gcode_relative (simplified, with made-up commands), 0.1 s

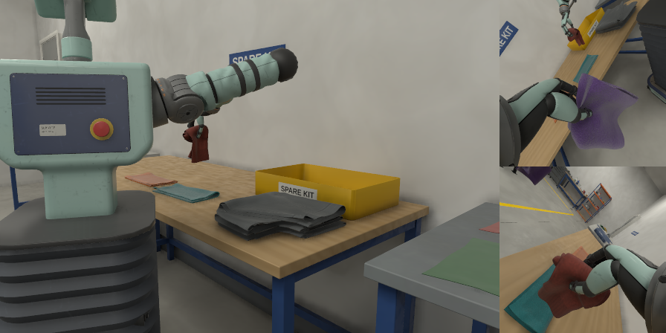R 441 -311 252, 17 12 -98, 80 56 21, 15, tips 13 22 105, 18 50 105, 3 50 106. L 505 245 282, 0 0 -100, -14 99 0, 7, tips 12 -35 104, 19 -57 105, 2 -52 110. Base. Camera -915 -166 349, 96 -25 -16, -25 -97 0

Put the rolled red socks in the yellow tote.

T1 G91 G1 X0.3 Y-0.4 Z-0.3 A0.0 B0.0 C0.0 S0.4
T2 G91 G1 X0.4 Y-0.5 Z-0.1 A0.0 B0.0 C0.0 S0.0
M100 (base) -19.8 -19.8 2.4
